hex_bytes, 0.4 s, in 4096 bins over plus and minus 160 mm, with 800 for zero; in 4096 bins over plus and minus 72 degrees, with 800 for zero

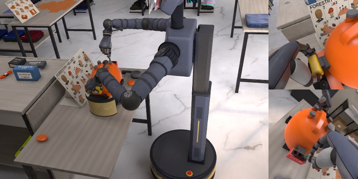R -257 862 1644, 0 100 -3, -26 -3 -97, 0, tips 16 38 124, 16 58 125, 7 45 63, -10 43 56, -22 42 51. L -321 927 1334, 11 93 36, 97 -1 -26, 47, tips 15 -17 124, 24 -79 125, 6 -79 125, -10 -43 56, -22 -42 51. Base. Camera 1163, -5 58 81, 100 9 0

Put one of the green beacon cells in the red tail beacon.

8017E886B7EC803800FFF800800800800800800800800800800800800800800800800800800800800800AA1800800800800800800800800800800800800800800800800800800
